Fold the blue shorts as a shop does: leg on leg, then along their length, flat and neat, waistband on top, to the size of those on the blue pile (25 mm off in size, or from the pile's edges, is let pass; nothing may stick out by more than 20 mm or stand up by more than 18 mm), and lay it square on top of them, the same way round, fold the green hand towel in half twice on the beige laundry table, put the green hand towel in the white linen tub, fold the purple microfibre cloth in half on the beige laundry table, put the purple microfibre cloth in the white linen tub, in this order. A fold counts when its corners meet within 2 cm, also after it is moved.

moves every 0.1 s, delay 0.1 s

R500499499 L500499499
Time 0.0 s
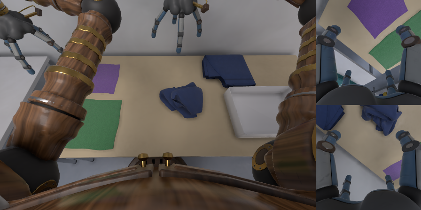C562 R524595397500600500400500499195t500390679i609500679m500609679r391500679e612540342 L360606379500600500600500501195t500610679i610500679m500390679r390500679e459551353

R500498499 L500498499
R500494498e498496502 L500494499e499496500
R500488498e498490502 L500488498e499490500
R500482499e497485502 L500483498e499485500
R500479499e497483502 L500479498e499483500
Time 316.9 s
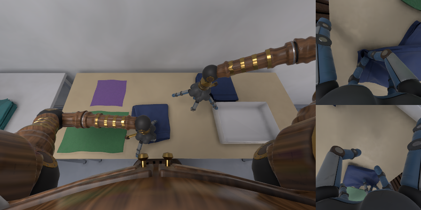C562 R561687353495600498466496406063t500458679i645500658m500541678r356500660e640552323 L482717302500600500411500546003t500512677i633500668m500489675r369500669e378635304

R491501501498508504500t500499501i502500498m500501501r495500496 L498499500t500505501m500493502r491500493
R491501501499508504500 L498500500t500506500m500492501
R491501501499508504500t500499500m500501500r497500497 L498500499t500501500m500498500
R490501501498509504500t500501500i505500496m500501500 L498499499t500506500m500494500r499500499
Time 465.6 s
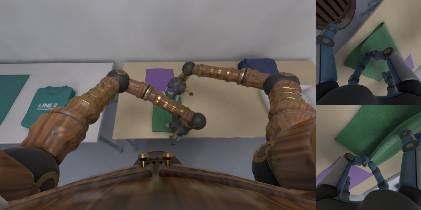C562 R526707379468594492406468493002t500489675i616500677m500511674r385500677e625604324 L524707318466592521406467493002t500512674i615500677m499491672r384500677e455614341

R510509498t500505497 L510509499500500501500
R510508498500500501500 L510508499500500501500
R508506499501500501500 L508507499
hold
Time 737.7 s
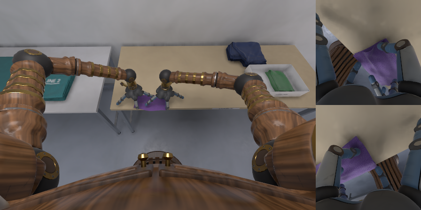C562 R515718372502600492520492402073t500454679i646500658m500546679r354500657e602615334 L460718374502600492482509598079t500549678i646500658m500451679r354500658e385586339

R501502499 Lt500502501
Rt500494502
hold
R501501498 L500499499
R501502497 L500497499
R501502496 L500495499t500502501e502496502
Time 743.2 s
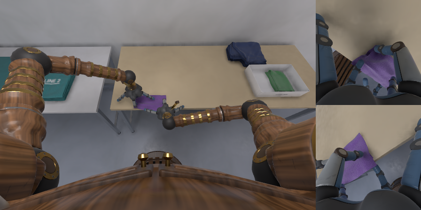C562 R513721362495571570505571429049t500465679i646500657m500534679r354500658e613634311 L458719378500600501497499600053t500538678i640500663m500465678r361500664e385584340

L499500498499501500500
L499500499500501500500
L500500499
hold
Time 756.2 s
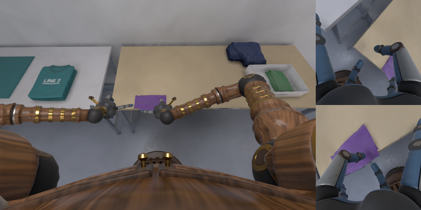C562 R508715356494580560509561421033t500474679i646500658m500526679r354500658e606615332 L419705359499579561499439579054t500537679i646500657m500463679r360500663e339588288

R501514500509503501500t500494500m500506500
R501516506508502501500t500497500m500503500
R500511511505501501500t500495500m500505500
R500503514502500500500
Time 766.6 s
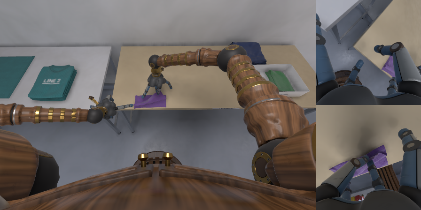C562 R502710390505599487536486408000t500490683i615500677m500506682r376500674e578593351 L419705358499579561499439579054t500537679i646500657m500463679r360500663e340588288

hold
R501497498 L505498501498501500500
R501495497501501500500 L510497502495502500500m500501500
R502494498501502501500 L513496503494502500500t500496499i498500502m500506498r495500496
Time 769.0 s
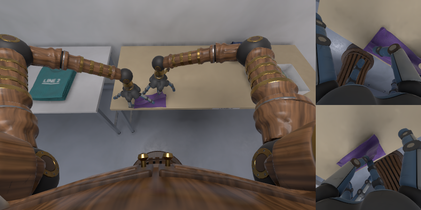C562 R503697381500600500516500401000t500490682i615500677m500506682r376500674e593583350 L457705367500600499516501599042t500531679i643500660m500469679r354500657e379571338

hold
hold
R501502499 L491498496503499499500
R501505499501501500500 L480497494506499499500t500501500m500499500
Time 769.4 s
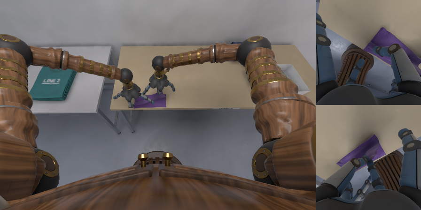C562 R503697381500600500516500401000t500490682i615500677m500506682r376500674e593583350 L456705367500600500516500599042t500531679i643500660m500469679r354500657e379571338

R501506498 L472496492507499499500e476492483
R501505498502500500500 L469496491508498499500t500501500m500498500
R502506498503500500500 L469497491510498499500t500501500
R502507498503501500500 L469498492511498499500t500502500m500498500
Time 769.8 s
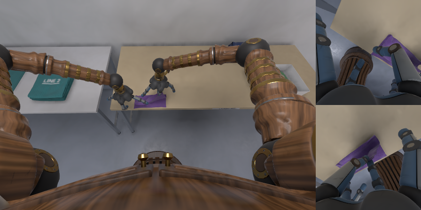C562 R504700381500600502515502401000t500490682i615500677m500506682r376500674e593585349 L444704364502599512514488598045t500532679i643500660m500468679r354500657e368569330

R503507498503501501500 L470499492511498499500
R503507498504501501500 L473500492512498499500t500502500m500498500
R504507496506502501500e502502499 L477501493513498499500
R504507493507502501500 L479502494513498499500t500502500m500498500
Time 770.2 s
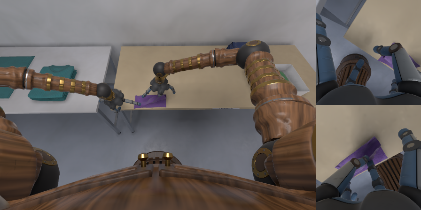C562 R505704381499600507513507401000t500490682i615500677m500506682r376500674e594587349 L431704362503596529510471595049t500535679i643500660m500466679r354500657e353571315

R504506491508501501500 L482503494512498500500
R504506490509501501500 L486503494510498500500m500498500
R505507490509502501500 L489503497509499499500t500501500
R505507490509501501500 L492503497508499499500
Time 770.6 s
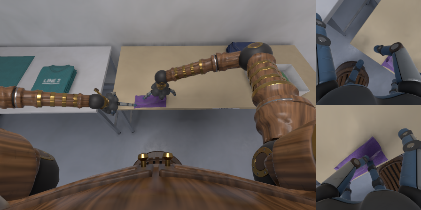C562 R506707378499598520511520403000t500490682i615500677m500506682r376500674e597588348 L423705361504589544507455589053t500536679i643500660m500464679r354500657e343580300

R504507491509501501500 L496502498505499500500
R503507491508501502500 L500500499
R504507491508500501500
R504506492508500501500
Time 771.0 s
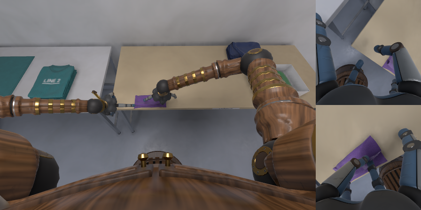C562 R508710375497595532509532406000t500490682i615500677m500506682r376500674e600593345 L421706361504587550506450586054t500537679i643500660m500463679r354500657e341585292

R503506491508501501500
R503505491508501501500
R503505491508501501500
R503506492507501501500
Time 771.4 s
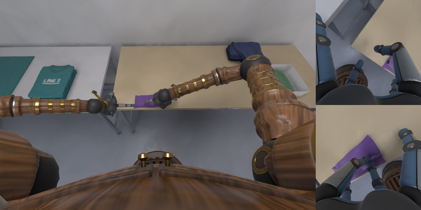C562 R508712372497590543508543410000t500490682i615500677m500506682r376500674e602598342 L421706361504587550506450586054t500537679i643500660m500463679r354500657e340585292

R503505493506501501500
R503504493506500500500
R503504493506500500500
R502503494505501500500
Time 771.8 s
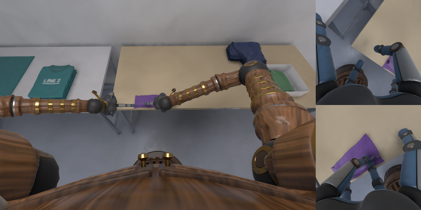C562 R509715369496586551507551415000t500490682i615500677m500506682r376500674e603604340 L421706361504587550506450586054t500537679i643500660m500463679r354500657e340585292

R502502496
R501500498
hold
hold
R501499498503497501500
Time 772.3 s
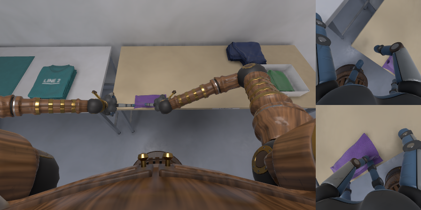C562 R510715368497584554506554416000t500490682i615500677m500506682r376500674e602606339 L421706361504587550506450586054t500537679i643500660m500463679r354500657e340585292

R502499496505493501500
R503499494506491501500
R503499494507490502500
R503500494507490502500
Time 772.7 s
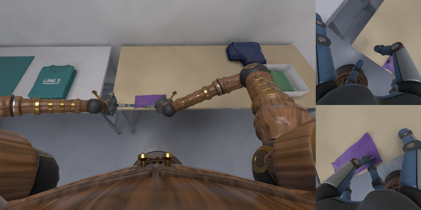C562 R510715367490580559514560421000t500490682i615500677m500506682r376500674e604605338 L421706361504587550506450586054t500537679i643500660m500463679r354500657e340585292

R503501495507490502500
R503501495507490502500
R503501495506491502500
R503501495505493502500
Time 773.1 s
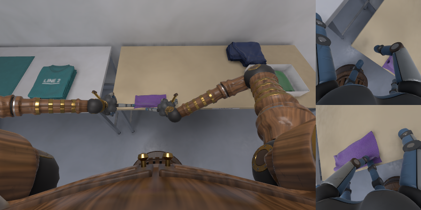C562 R510715365478573565524568431000t500490682i615500677m500506682r376500674e609605336 L421706362504587550506450586054t500537679i643500660m500463679r354500657e340585292

R502502496504494502500
R502501498
hold
hold
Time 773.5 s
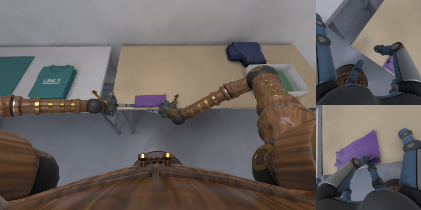C562 R510716364473570566527572436000t500490682i615500677m500506682r376500674e611605335 L421706362504587550506450586054t500537679i643500660m500463679r354500657e340585292

hold
R500498500500499500500t500519489i503500499m500476486r496500498
R499496501t500513492i514500493m500485491r487500491
R499496500500501500500t500501496i525500485m500504499r481500486
R500497499500502500500t500503497m500501497r486500490
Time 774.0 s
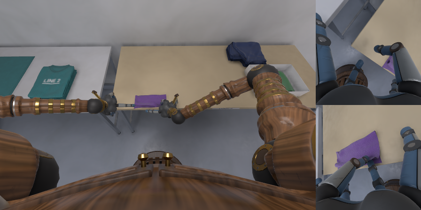C562 R510715365472570566528572436000t500490682i624500673m500507682r369500669e611604335 L421706362504587550506450586054t500537679i643500660m500463679r354500657e340585292

R500497499499503500500t500497497i515500489m500506496r492500493
R501497498498505500500t500500498i509500493m500501495r494500495
R501497497498506499500t500494498i506500495m499506495r495500496
R500498497498506499500t500496500m500504500
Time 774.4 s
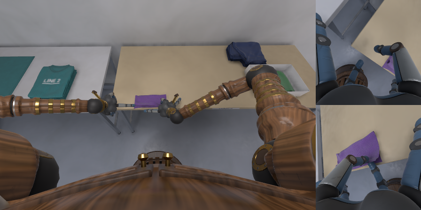C562 R510714364477571566524570433001t500490678i645500659m500511677r359500662e610605335 L421706362504587550506450586054t500537679i643500660m500463679r354500657e340585292

R500498496498507499500t500492501m500508502r497500497
R501499493498507499500t500494501
R502498492498507500500t500490501m500510502
R502498492499507500500t500497500m500504501
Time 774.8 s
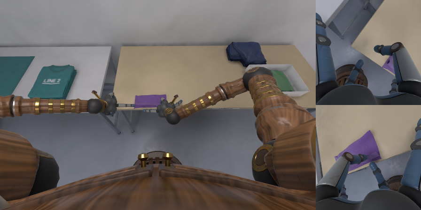C562 R510714362484574566518567428018t500481679i646500657m500519678r355500658e608607335 L421706362504587550506450586054t500537679i643500660m500463679r354500657e340585292

R502498491498506499500t500494500m500507500
R502497491498504499500t500498500m500503500
R502495493498504500500t500492500m500508500
R502495495498504500500t500492500m500508500
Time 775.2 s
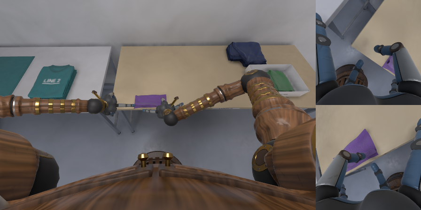C562 R511713359490576564512565425031t500475679i646500657m500525679r354500658e607610334 L421706362504587550506450586054t500537679i643500660m500463679r354500657e340585292

R502497497499503499500
hold
hold
hold
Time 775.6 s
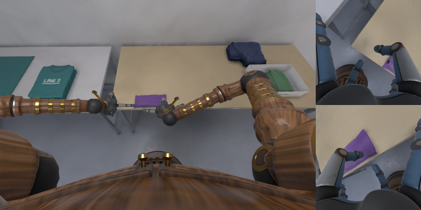C562 R511712358493577564510564424045t500467679i646500657m500533679r354500658e607611334 L421706362504587550506450586054t500537679i643500660m500463679r354500657e340585292

R501498501498500500500 L505499501498499500500
R501497502495499500500 L508499503496498500500
R502496504493498499500 L511498505495497500500
R503496504492499499500 L512499506494497500500
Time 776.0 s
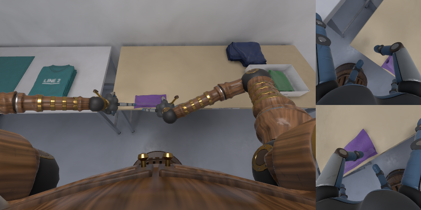C562 R511711359493580560511560421046t500467679i646500657m500533679r354500658e608609335 L423706363503589546504454588054t500537679i643500660m500463679r354500657e342584296

R502496504492499499500 L514499506493496500500
R502497505491498498500 L516498506493496500500t500499500i502500498m500501500
R502497505490498498500 L517499506492496500500i504500496
R502497506490498499500t500499500m500501500 L517499507491495500500i504500496
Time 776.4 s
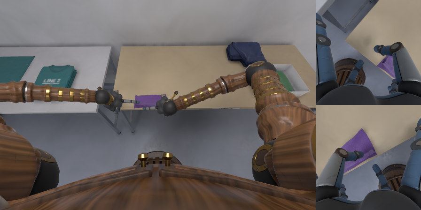C562 R512710361493587549514549414046t500467679i646500657m500533679r354500658e608602338 L429706365501593537499463593053t500536679i643500660m500464679r354500657e348582306

R502498505489498498500 L519500507491495500500
R502498505488498498500 L521499507491496500500t500499500i503500497m500501500
R503499506488498498500 L521500506491496500500i504500496
R503499506489499498500 L521500507491495499500
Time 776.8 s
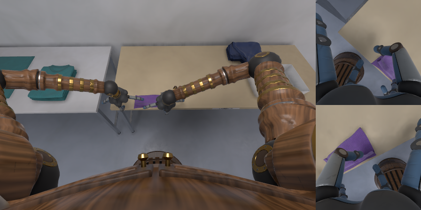C562 R513710363495594533518533407048t500466679i646500657m500534679r354500658e607594341 L438706368498597524492476597051t500535679i643500660m500465679r354500657e357580318

R503500506489499498500 L522501507491495499500i503500497
R502501506489499498500 L523502507491496499500t500499500m500501500
R502502506489499498500 L524504507491496498500i505500496
R502504505489499497500 L524506507492496498500
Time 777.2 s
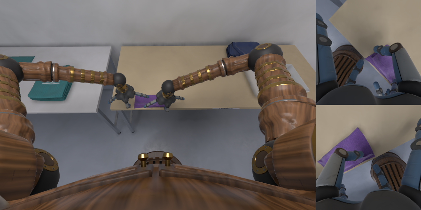C562 R514711365497599517520517404048t500466679i646500657m500534679r354500658e604587345 L447707370499600509485490598050t500534679i642500661m500465679r354500657e366581327

R502505505490498497500 L523507506492496498500i503500497
R502505503491499498500 L520508504493497499500
R502505501492500498500 L515509502494498499500
R502506499492500498500 L512510501495498499500
